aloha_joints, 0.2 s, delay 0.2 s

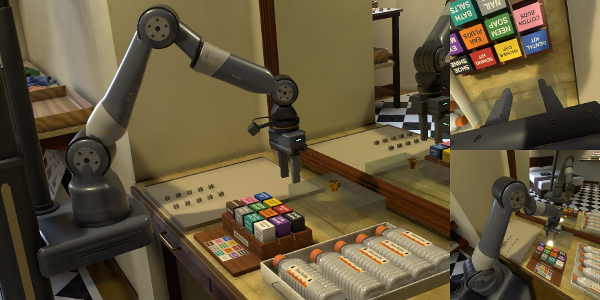R joints 28 41 78 -2 61 -23, 498 -236 136, -1 -3 -100, 7 100 -3, 46. Torso joints 366. Base. Camera -308 -1479 700, 43 85 -31, 87 -48 -10
[0.482, 0.708, 1.358, -0.034, 1.067, -0.397, 0.42, 0.366, 0.000, 0.000, 0.000]

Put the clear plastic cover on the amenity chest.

[0.484, 0.955, 0.905, -0.002, 1.282, -0.415, 0.42, 0.366, 0.000, 0.000, 0.000]
